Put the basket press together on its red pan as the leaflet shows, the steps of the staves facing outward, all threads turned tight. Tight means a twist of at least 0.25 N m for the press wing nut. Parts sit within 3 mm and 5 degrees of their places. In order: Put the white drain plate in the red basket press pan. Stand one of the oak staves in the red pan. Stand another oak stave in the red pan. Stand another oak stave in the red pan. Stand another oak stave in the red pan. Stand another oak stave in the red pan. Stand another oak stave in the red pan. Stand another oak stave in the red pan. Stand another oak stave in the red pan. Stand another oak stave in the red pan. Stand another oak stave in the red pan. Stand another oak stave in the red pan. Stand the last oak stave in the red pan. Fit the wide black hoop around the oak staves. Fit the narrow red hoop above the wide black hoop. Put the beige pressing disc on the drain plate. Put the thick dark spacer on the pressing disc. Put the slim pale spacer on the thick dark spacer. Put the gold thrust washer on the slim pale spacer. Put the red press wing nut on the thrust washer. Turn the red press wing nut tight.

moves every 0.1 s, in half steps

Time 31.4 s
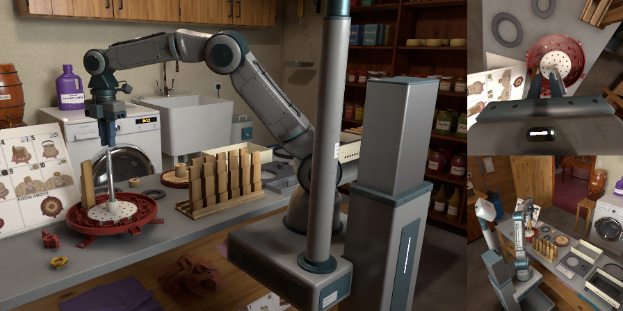C515 R415565514500600500589500454017e498498492

R601510545500522500500e579444504
R606510537500522500500e582450501
R608510525499520498500
R608508510499520498500
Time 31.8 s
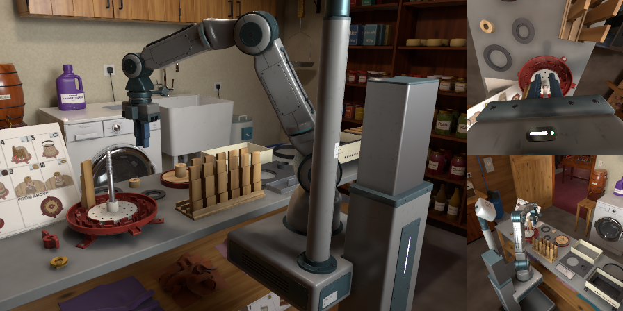C515 R438568521500600500581500441017e516487493

R610508498500522500500
R610510486500522500500
R610510477500520500500
R601512475499518498500
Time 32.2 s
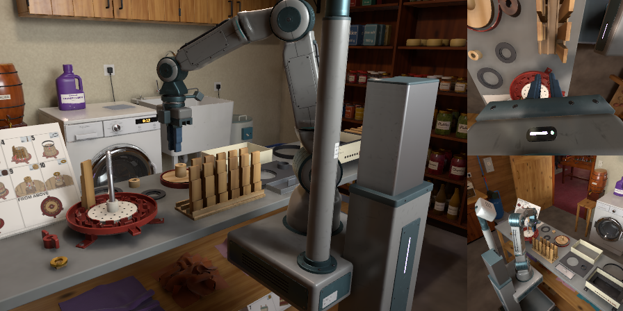C515 R462570517499600500570501429017e537479492

R589518478499516498500
R564526486499512498500
R533532492
R510528497500502500500
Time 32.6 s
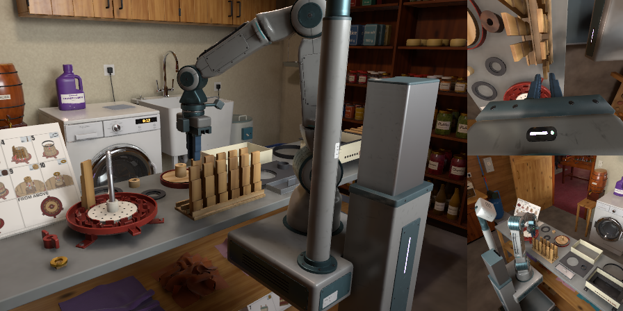C515 R473576515499600500565500424017e549477492

R502516499
hold
hold
hold
R498512501499500498514
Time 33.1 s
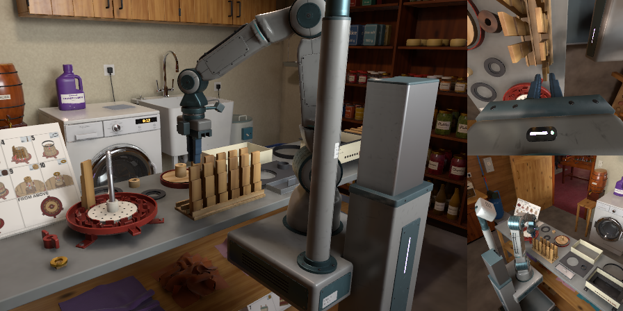C515 R473577515499600500565500424017e548477492

R498526501
R500542500
R501548502
R500538500
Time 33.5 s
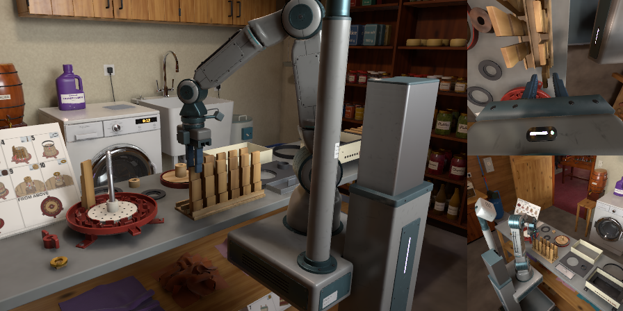C515 R473585515500600499565500424031e543478492

R500520500
hold
hold
hold
R500500500500500500470
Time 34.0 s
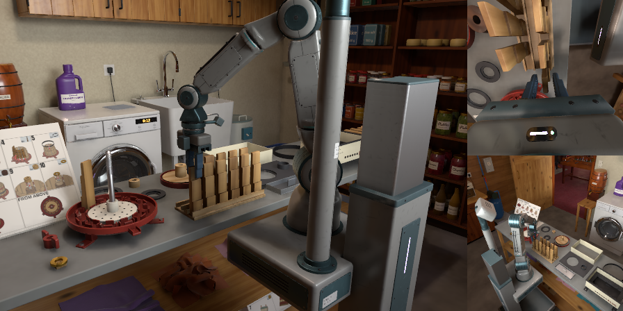C515 R473588515500600499564500424031e542478492

hold
hold
hold
R500494500
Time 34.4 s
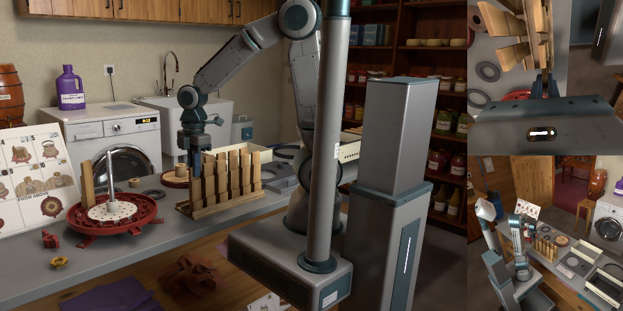C515 R473588515500600499564500424010e541478492

R500482500
R497462499
R493440500
R481436500500488500500
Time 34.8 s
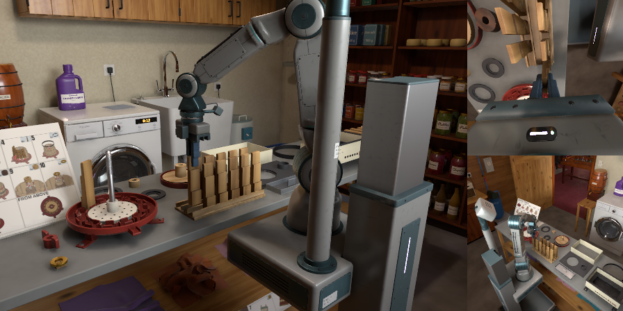C515 R472578515500600499565500424010e546478492

R467450499500468500500
R456468500502448499500
R456484500500432500500
R453494500500424500500
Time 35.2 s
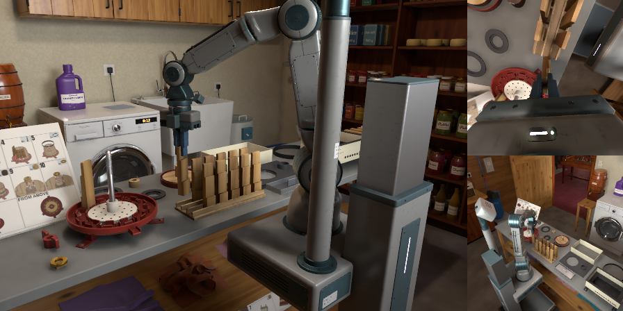C515 R463572515500600499591500459010e542478492

R446496499500422500500
R442498500500422500500
R439500499501420502500
R439498499501420502500
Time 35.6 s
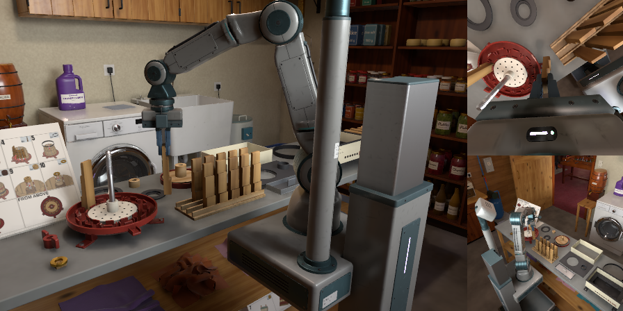C515 R450571514500600500598500518010e531481492

R439498499500422500500
R439498499500422500500e446520504
R437498500500420500500e449520504
R439498499500420500500e450522509
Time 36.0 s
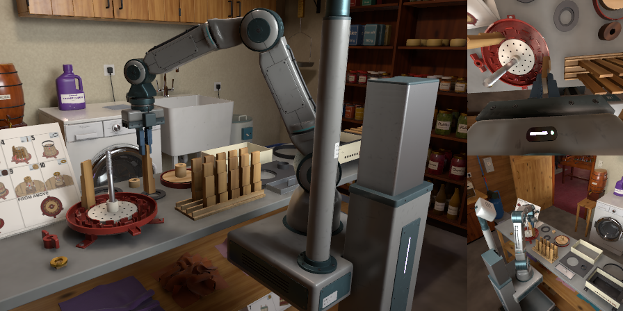C515 R436571514500600500571500570010e519485493

R440500501500420500500
R439500499500420500500
R439498499501422502500
R440498501501422502500
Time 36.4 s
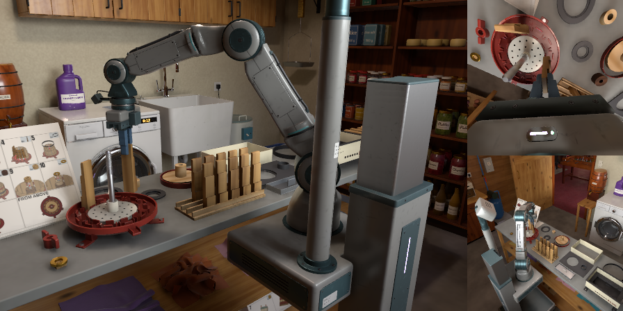C515 R423571514500600500519500598010e508491497

R440498501500420500500
R437498500500420500500
R439498499500420500500
R446500499500426500500
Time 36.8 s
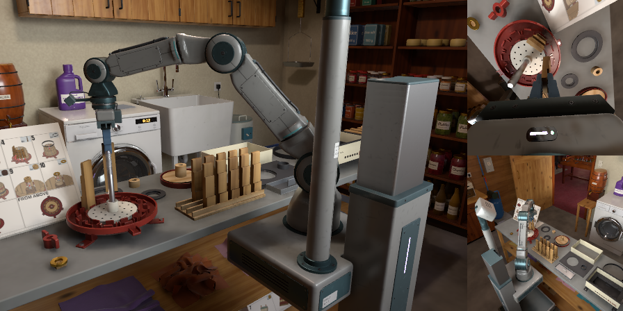C515 R410570514500600499459500591010e497499501

R458504499500436500500
R472514500500454500500
R482526501
R488528500499496503500
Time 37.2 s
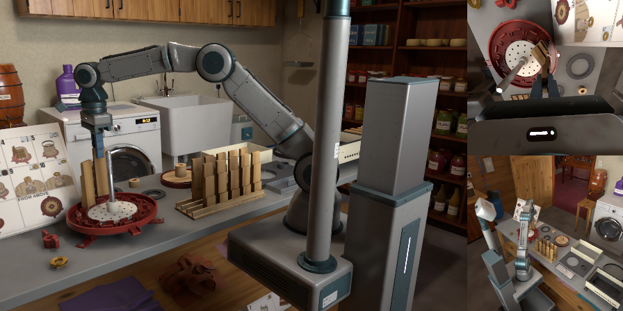C515 R404575514500600499436500577010e491506504

R495516499
R502504499500500500500
hold
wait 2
R500500500
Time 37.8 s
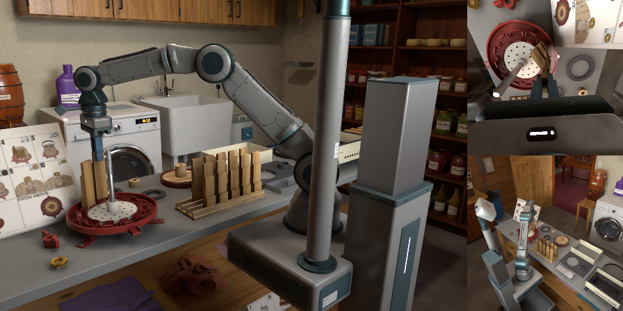C515 R403576514499600499436500577010e491506504

R500504500
R500506500
R500508500
R500508500
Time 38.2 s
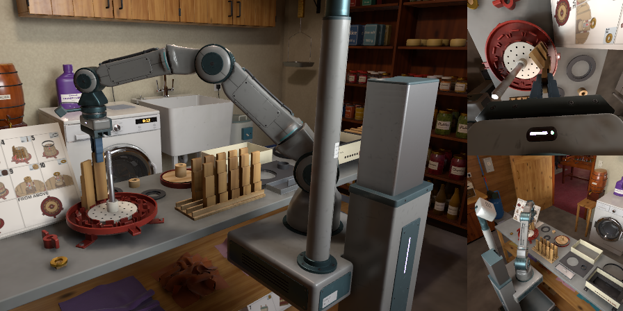C515 R403577514500600499436500577010e490507504

R500510500
R500510500
R500508500
R501508502
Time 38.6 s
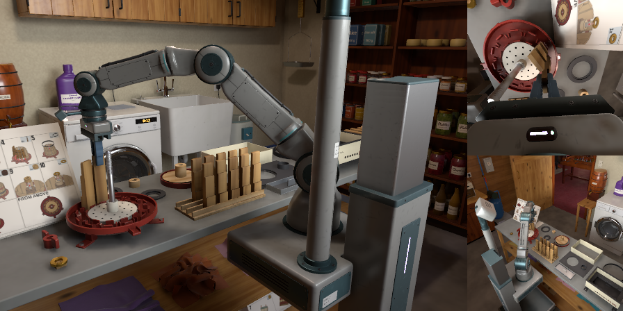C515 R403579513500600499436500577010e490507504

R500508500
R500508500
R502508499
hold
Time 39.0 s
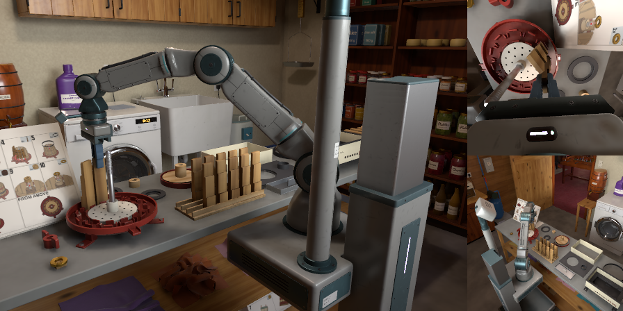C515 R403581513500600499436500577010e490507504

hold
R500500500
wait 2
R500500500500498500510
R500500500500498500507
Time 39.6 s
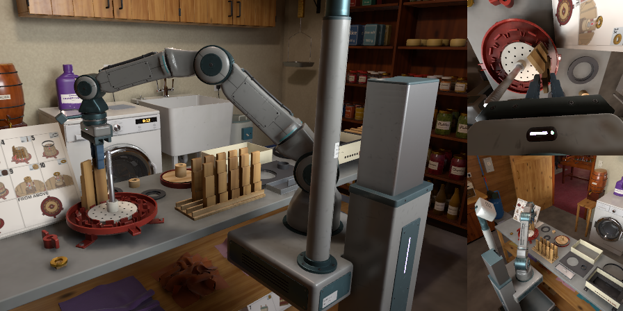C515 R403581513500600499436500577020e490507504

R500500500500500500500
hold
R502494499
R502482499
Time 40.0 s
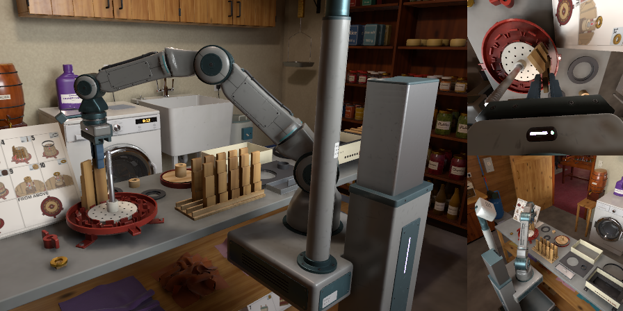C515 R403581513500600499436500577017e490507504

R503458501
R504434502
R517430506500512500500
R534446510500532500500
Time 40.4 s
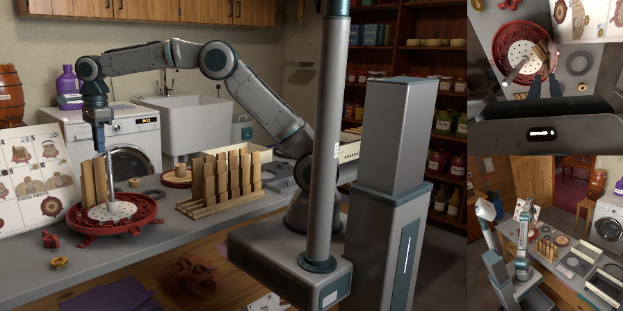C515 R406568514499600500441500581017e493504504

R546468515500552500500
R548490514500570500500
R550504514500580500500
R557508518500582500500
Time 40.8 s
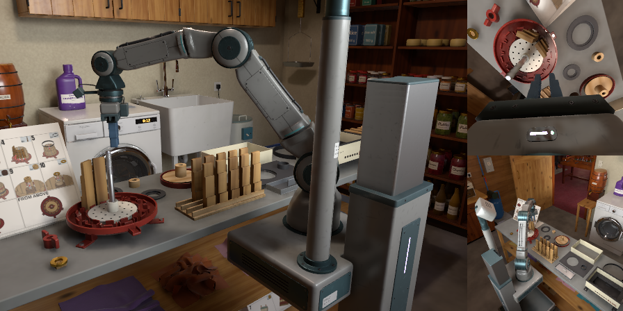C515 R415566517499600500483500599017e502496502

R564510518498584501500
R565512520498584501500
R565512520499582498500
R565512520499582498500
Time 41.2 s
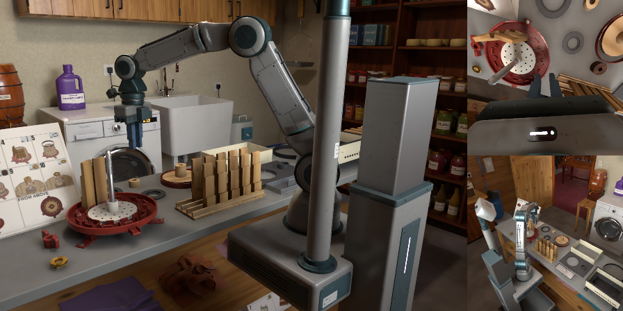C515 R431569522499600499552501586017e512489499

R564512518500584500500
R565510520500584500500
R563512521500582500500
R562512519500582500500
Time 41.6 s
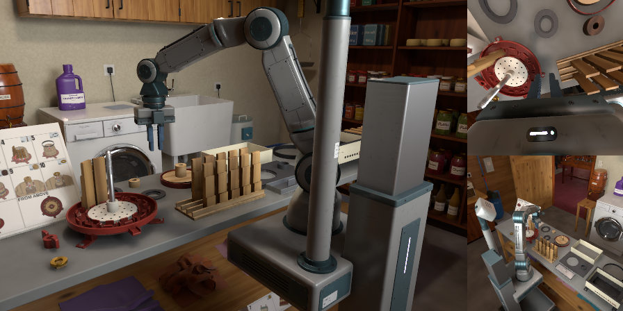C515 R443571525499600500589501545017e522484497

R564512518499582498500
R565510520499584498500
R565512520500584500500
R564512518500582500500
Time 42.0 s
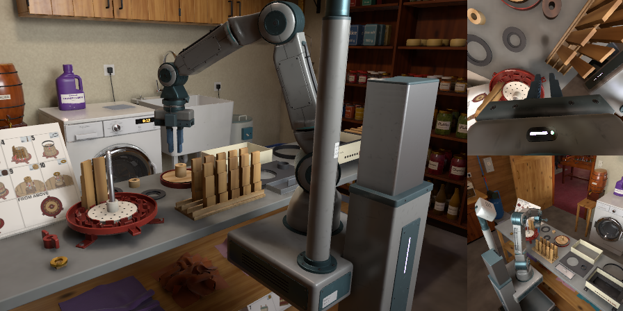C515 R459574530499600500597501476017e531481495

R562512519500580500500
R558510519500576500500
R550508514500562500500
R536506509500544500500
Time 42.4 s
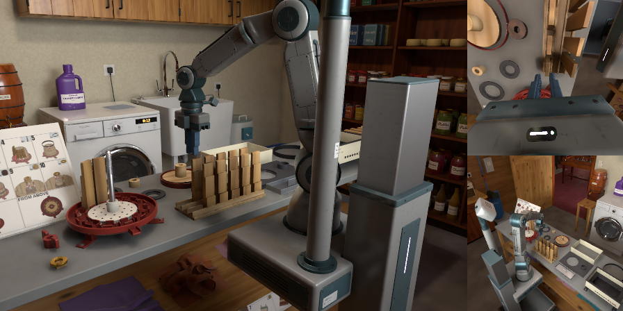C515 R471576534499600500572501431017e539479495

R520504507499528498500
R510502506499516498500
hold
R502500499
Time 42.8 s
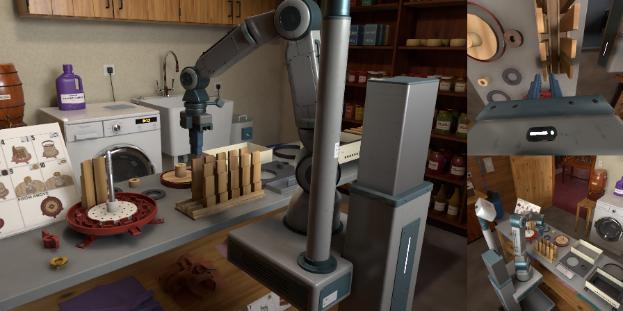C515 R473577535499600499564500424017e541479495

hold
hold
hold
R500512500500502500514
R501526502
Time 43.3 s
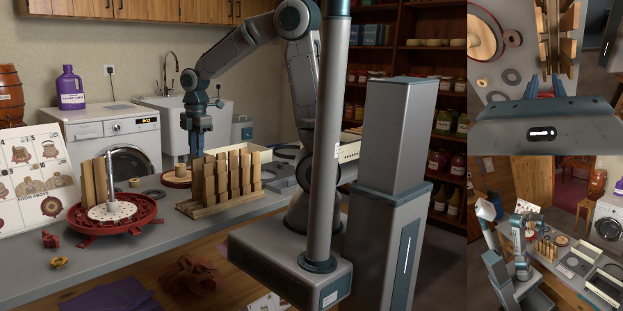C515 R473578534500600499564500423028e540479495

R501542502
R500550500
R499538498
R502518499
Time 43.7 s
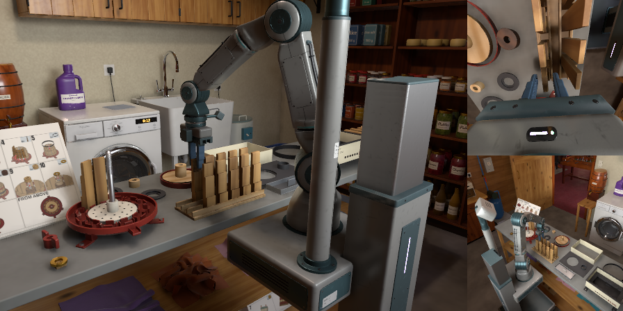C515 R473587534500600499564500423031e535480496

hold
R500500500
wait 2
R500500500500500500470
hold
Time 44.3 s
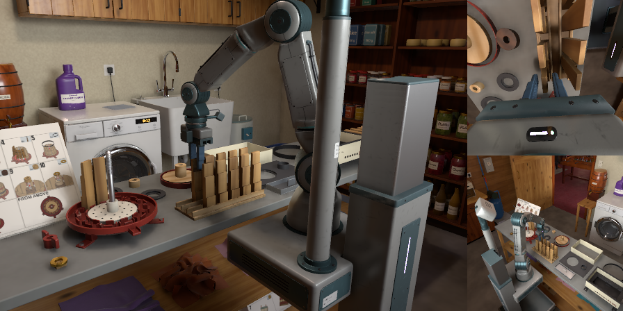C515 R473588534500600499564500423013e535480496

hold
hold
R501498502
R501488502
R500474500
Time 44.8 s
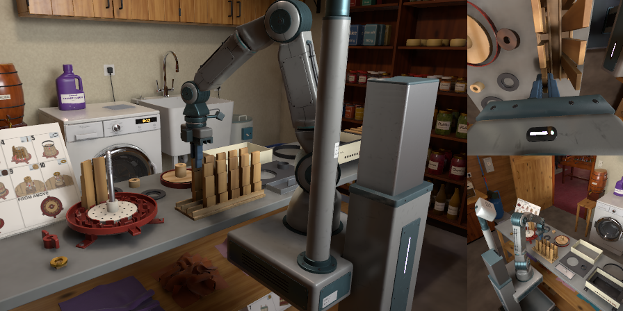C515 R473587535500600499564500423010e536480496

R494450497
R485432495502498499500
R473440493500478500500
R462460490500454500500
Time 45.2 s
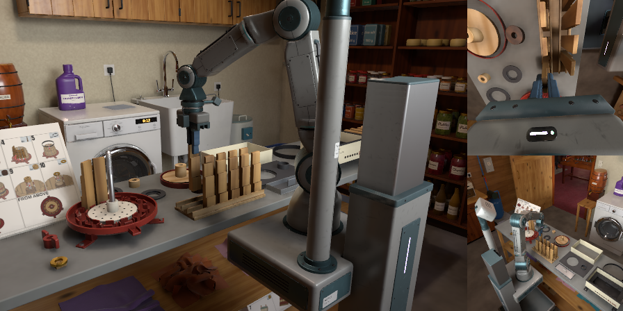C515 R470574533499600500569500428010e540479495

R453480488500436500500
R450490486500424500500e463508496
R442496485500420500500
R437498484500418500500
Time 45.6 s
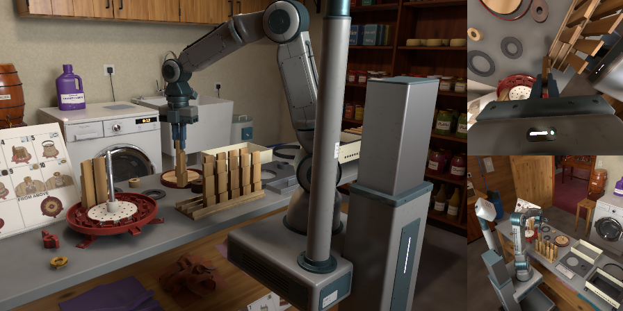C515 R458571530500600500597500474010e532480494

R437498484500418500500
R437498484500420500500
R434498483501420502500
R434498483500418500500
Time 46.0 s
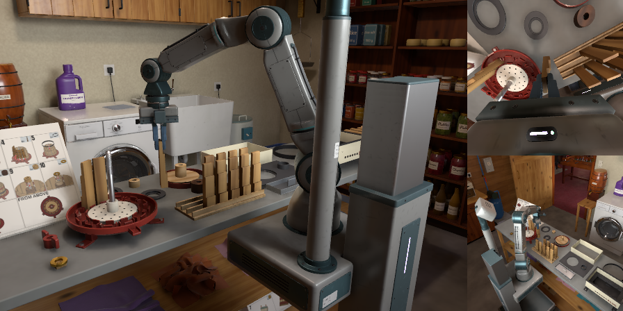C515 R444571527500600500594500535010e522484496

R437498484500418500500
R436500482500420500500
R436498482500420500500
R434498483500418500500
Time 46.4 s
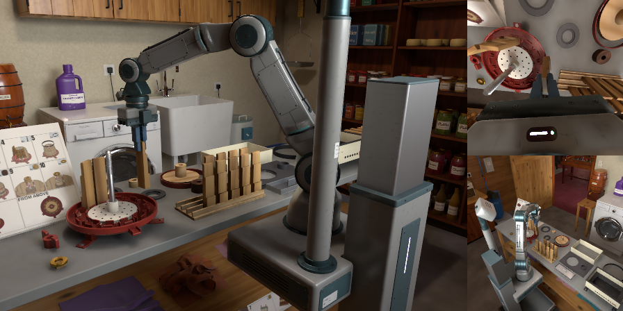C515 R430571523500600500556500583010e512489498

R435498485501418502500
R439498483500420500500
R450500486500428500500
R462508490500440500500
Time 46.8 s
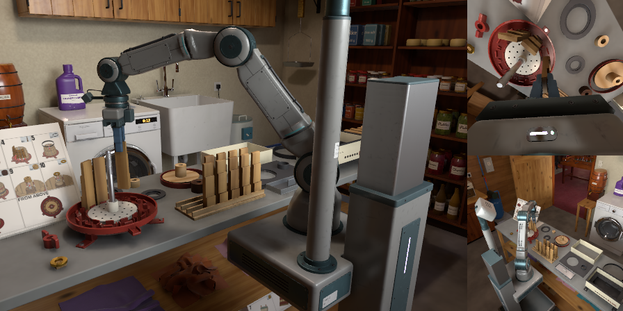C515 R417571519500600500499500600010e502496502

R474520495498464501500
R483530494
R492524498501498502500
hold
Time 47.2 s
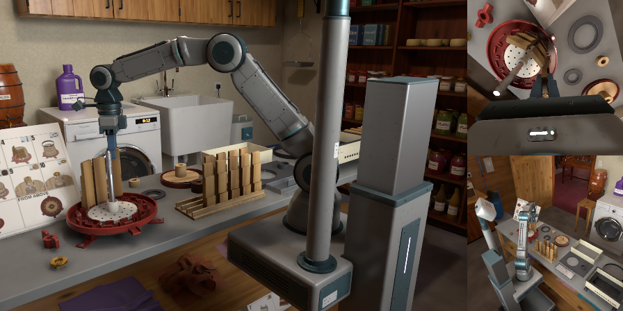C515 R413575518500600499483501599010e498499503

R500500500
hold
hold
hold
hold
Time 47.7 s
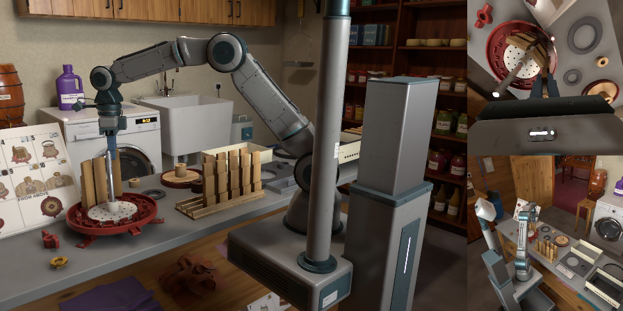C515 R413576518499600500483500599010e498499503

R500502500
R500504500e496502493
R501508502
R502508499
